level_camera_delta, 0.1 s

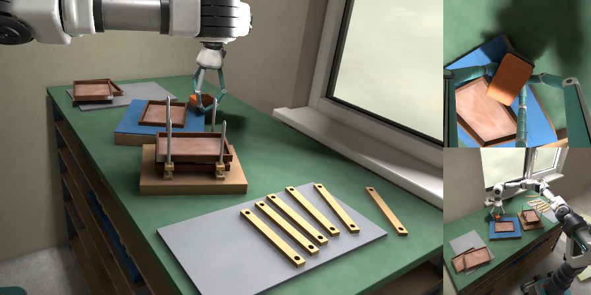R -27 434 1167, -9 100 4, 55 9 -83, 36, tips 0 -42 199, 5 15 194, -5 15 194. Base. Camera 1290, 4 44 90, 100 -8 0

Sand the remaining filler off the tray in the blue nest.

R518498510500500501485t500534492i486480491m514480491 B500500501
